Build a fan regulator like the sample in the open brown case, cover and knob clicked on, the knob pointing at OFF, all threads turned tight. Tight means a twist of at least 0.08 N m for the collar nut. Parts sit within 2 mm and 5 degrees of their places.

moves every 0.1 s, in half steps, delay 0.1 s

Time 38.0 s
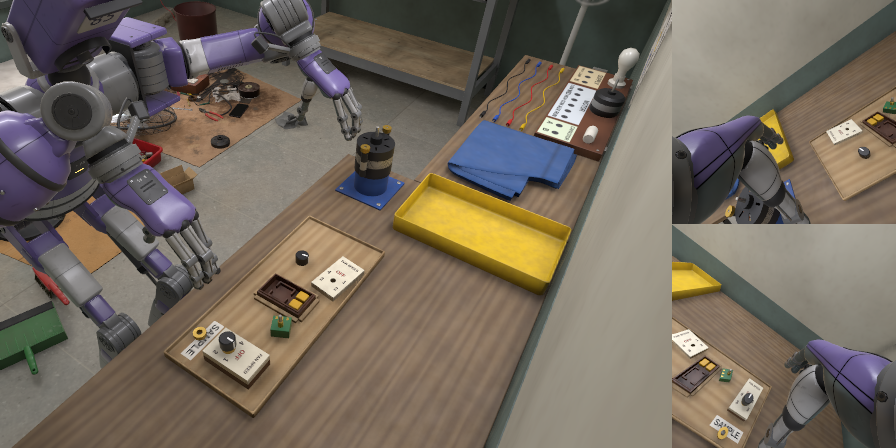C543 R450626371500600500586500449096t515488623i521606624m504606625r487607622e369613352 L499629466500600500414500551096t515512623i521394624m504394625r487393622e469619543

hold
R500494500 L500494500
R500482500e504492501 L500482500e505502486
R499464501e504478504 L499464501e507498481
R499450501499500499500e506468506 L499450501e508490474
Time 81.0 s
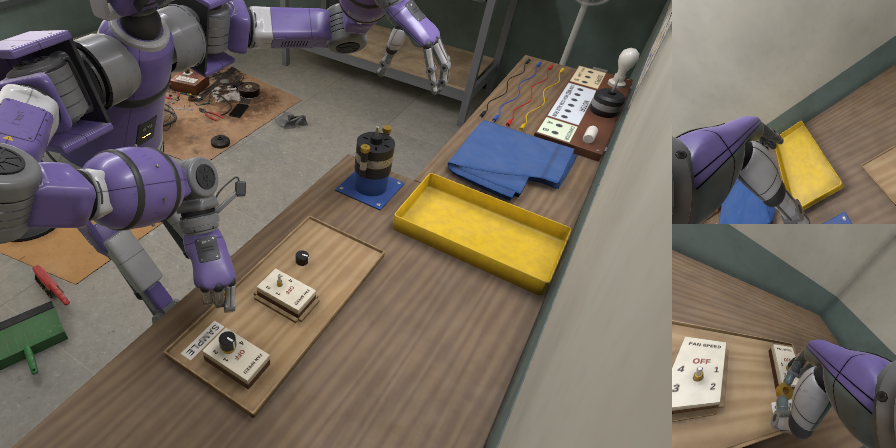C543 R459673388499600500545500411009t518529607i518562609m506544565r490541558e403593359 L539605472500600500414500551096t515512623i521394624m504394625r487393622e510608539

R555498539500406497500e472510495
R557504541501406499500e483508498
R560502541501410499500e496510499
R559504540501420499500
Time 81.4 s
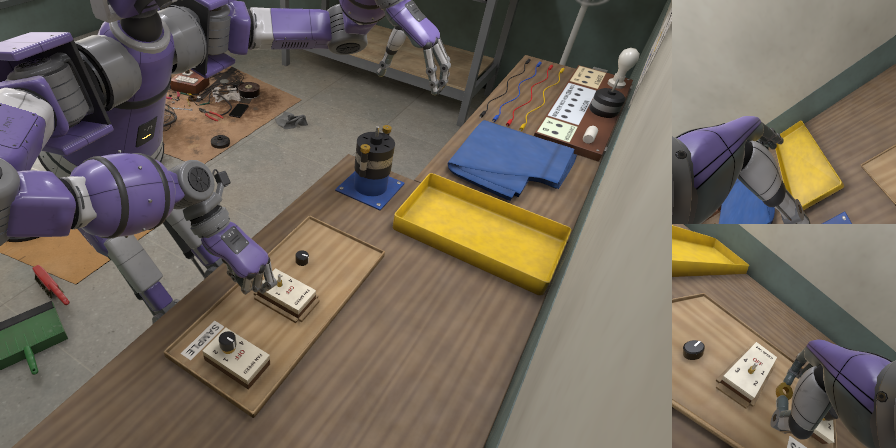C543 R470672396499600499590501456009t518529607i518562609m506545564r490542556e398595358 L539605472500600500414500551096t515512623i521394624m504394625r487393622e510609539

R552510536503436497500
R536508523504460499500
R519508512503482500500
R504506504
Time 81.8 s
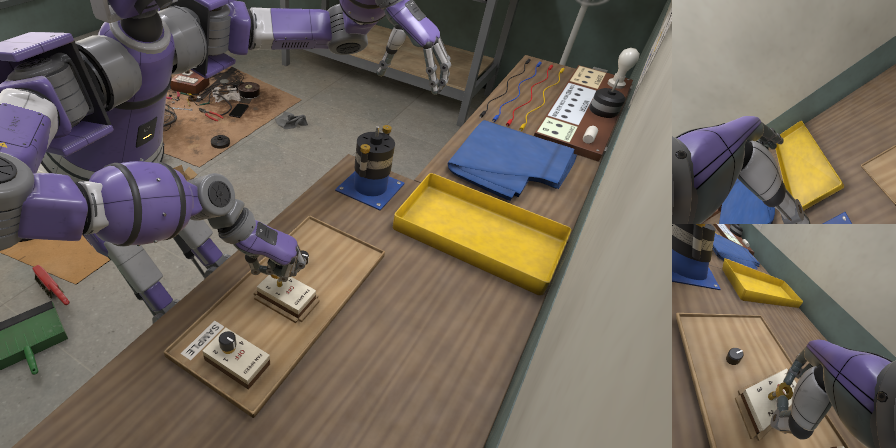C543 R480673403500600499600500501009t518529607i518562609m506545564r490542556e402595359 L539605472500600500414500551096t515512623i521394624m504394625r487393622e510609539

hold
R500502500501500499500
hold
hold
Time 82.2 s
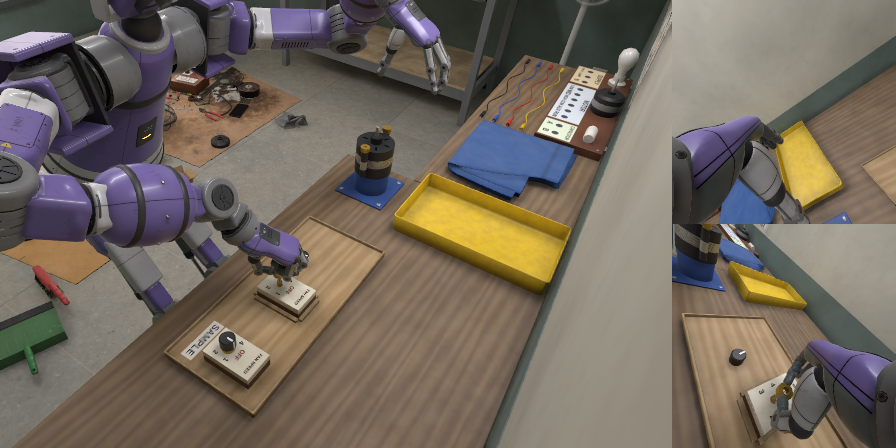C543 R481674404500600500600500503009t518529607i518562609m506545564r490542556e403595359 L539605472500600500414500551096t515512623i521394624m504394625r487393622e510609539

hold
R500502500
R500506500500500497500
R500508500
R500510500499500499500
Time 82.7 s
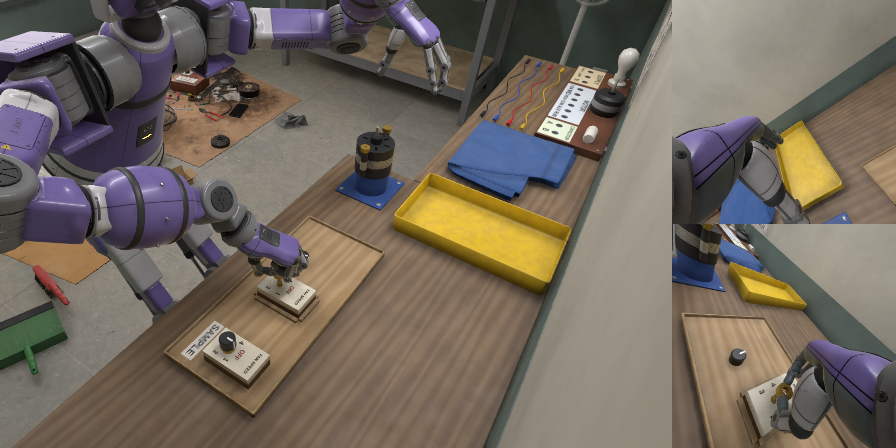C543 R481675404501600500600499503009t518529607i518562609m506545564r490542556e403596359 L539605472500600500414500551096t515512623i521394624m504394625r487393622e510609539

R500510500
R500512500
R500512500
R500510500
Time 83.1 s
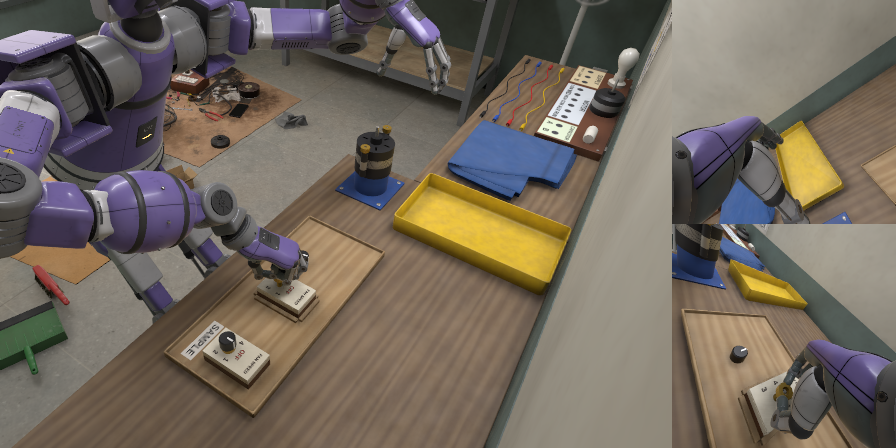C543 R481677403502600499600499503009t518529607i518562609m506545564r490542556e403597359 L539605472500600500414500551096t515512623i521394624m504394625r487393622e510609539

R500510500
R500510500
R500512500
R500512500
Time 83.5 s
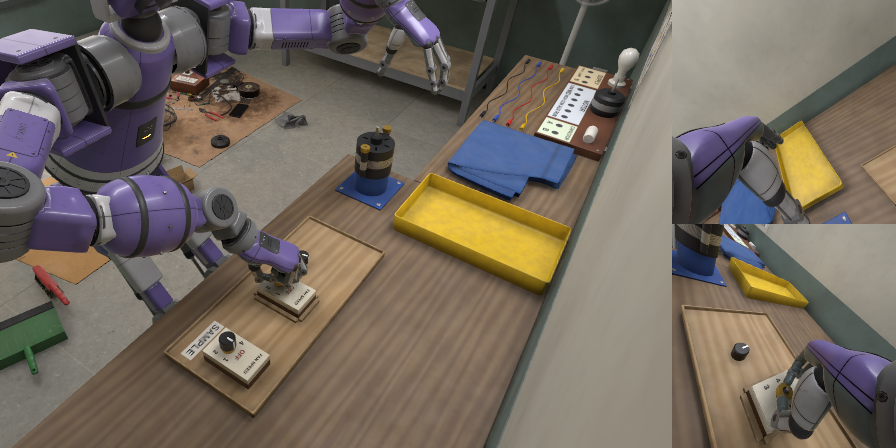C543 R481680403502600499600499503009t518529607i518562609m506545564r490542556e403599359 L539605472500600500414500551096t515512623i521394624m504394625r487393622e510609539

R500510500
R500510500
R500500500
hold
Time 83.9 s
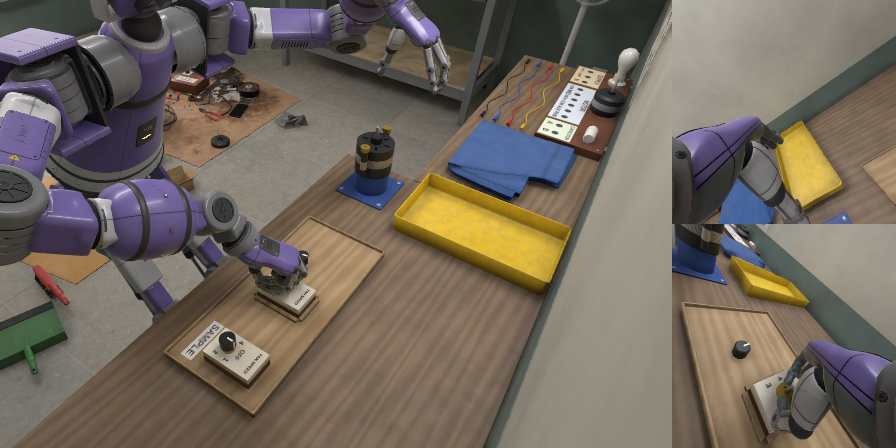C543 R481681403502600499600498503009t518529607i518562609m506545564r490542556e404600359 L539605472500600500414500551096t515512623i521394624m504394625r487393622e510609539

hold
hold
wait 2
R500500500501508501500t499504497i502491495m500501499r500501500
R500500500501522504500
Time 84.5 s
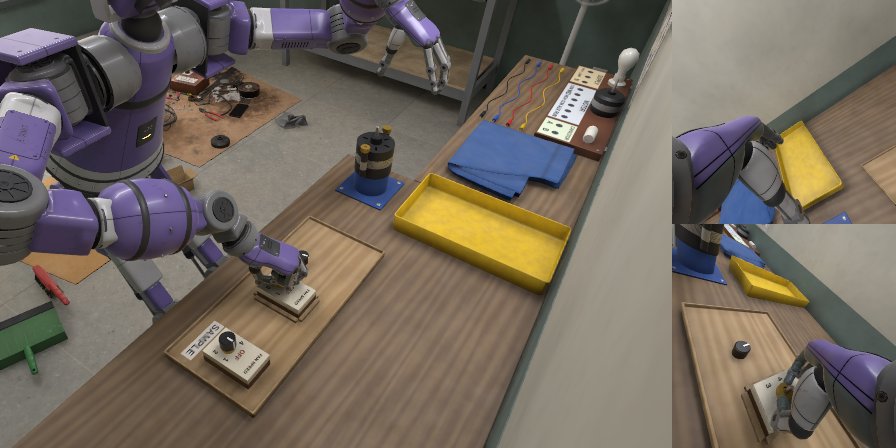C543 R481681403502600499600498503009t518529607i518562609m506545564r490542556e404600359 L539605472500600500414500551096t515512623i521394624m504394625r487393622e510609539

R500500500501550504500
R497500500500576503500
R497502500500598500500e568528524
R497502500500614500500
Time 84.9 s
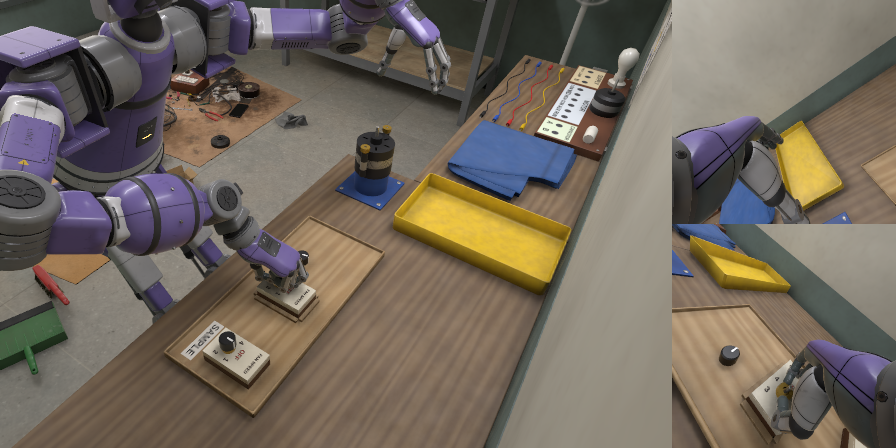C543 R481681403499600500596501472010t517530607i518562609m506546563r490543556e408604360 L539605472500600500414500551096t515512623i521394624m504394625r487393622e510609539

R500500500497620500500
R499500501499620501500
R497502503499622501500e593512559
R497502503499622501500e593468565
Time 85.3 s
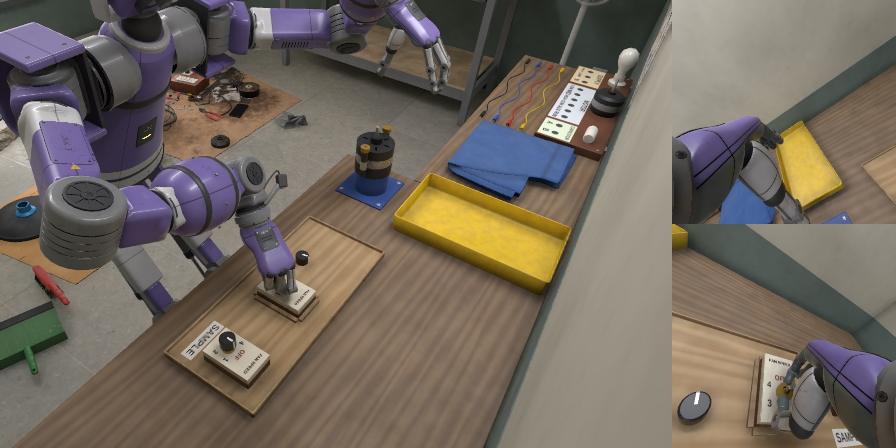C543 R480681403500600501546501411010t517530607i518562608m506546563r490543556e425611368 L539605472500600500414500551096t515512623i521394624m504394625r487393622e510609539

R497502503497622503500e588438568
R499500501499620501500e568446562
R500500503500622503500e549468550
R500500503501622501500e528492532
